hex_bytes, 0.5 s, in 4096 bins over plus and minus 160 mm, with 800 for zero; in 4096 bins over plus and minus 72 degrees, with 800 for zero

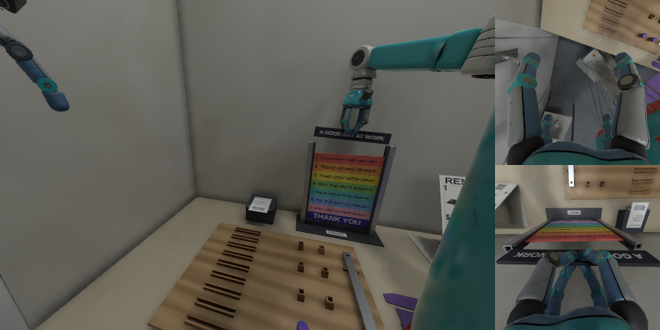R 350 65 592, -5 100 -2, -47 -1 88, 6, tips 0 -9 123, 9 0 122, 0 11 123, -11 0 123. L -250 -11 141, 0 100 0, 70 0 72, 126, tips 0 73 123, 73 0 123, 0 -73 123, -73 0 123. Base. Head -46 17. Camera 455, 0 30 95, 100 0 0

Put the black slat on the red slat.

7E47F88BB81D7B9810FFF800800800800800800800800800800800800800800800800800800000800800800800800800800800800800800800800800800800800
